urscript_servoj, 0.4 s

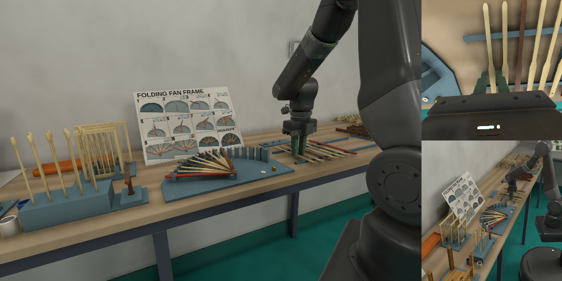R joints 32 28 103 0 50 -8, 365 -265 14, 0 0 -100, -41 -91 0, 21. Torso joints 334. Base. Camera 97 425 266, 70 -67 -27, -70 -71 -6
servoj([0.5547, 0.4860, 1.7900, 0.0039, 0.8649, -0.1388])
rq_move(206)
set_torso([0.334])
set_base([0.000, 0.000, 0.0000])

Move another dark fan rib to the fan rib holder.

servoj([0.4787, 0.3977, 1.7597, -0.0006, 0.9821, -0.0345])
set_base([0.000, 0.000, 0.0001])
